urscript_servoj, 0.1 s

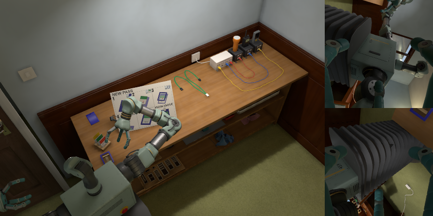R joints 41 72 -16 122 -84 117 -59, 288 -259 241, -25 70 -67, -34 -71 -61, 110, tips 0 -65 147, 53 31 147, -53 31 147. L joints 18 94 -13 117 -33 92 -68, 277 259 334, -22 -96 -17, 66 -28 69, 109, tips 0 65 147, 53 -31 147, -53 -30 147. Torso joints 292. Base. Camera -644 65 1569, 54 -39 -75, -64 -76 -7
servoj([0.7177, 1.2493, -0.2777, 2.1292, -1.4684, 2.0452, -1.0311]) # right
rq_move(58) # right
set_thumb([0.000, -0.065, 0.147]) # right
set_index([0.053, 0.031, 0.147]) # right
set_middle([-0.053, 0.031, 0.147]) # right
servoj([0.3055, 1.6390, -0.2301, 2.0434, -0.5751, 1.6098, -1.1861]) # left
rq_move(59) # left
set_thumb([0.000, 0.065, 0.147]) # left
set_index([0.053, -0.031, 0.147]) # left
set_middle([-0.053, -0.030, 0.147]) # left
set_torso([0.292])
set_base([0.000, 0.000, 0.0000])

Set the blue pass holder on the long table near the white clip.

servoj([0.8647, 1.1027, -0.4279, 2.0132, -1.6588, 2.0435, -0.8680]) # right
rq_move(89) # right
set_thumb([0.000, -0.058, 0.147]) # right
set_index([0.043, 0.025, 0.147]) # right
set_middle([-0.043, 0.025, 0.147]) # right
servoj([0.3063, 1.6412, -0.2322, 2.0443, -0.5731, 1.6090, -1.1882]) # left
rq_move(88) # left
set_thumb([0.000, 0.058, 0.147]) # left
set_index([0.044, -0.025, 0.147]) # left
set_middle([-0.043, -0.024, 0.147]) # left
set_base([0.000, 0.000, 0.0003])
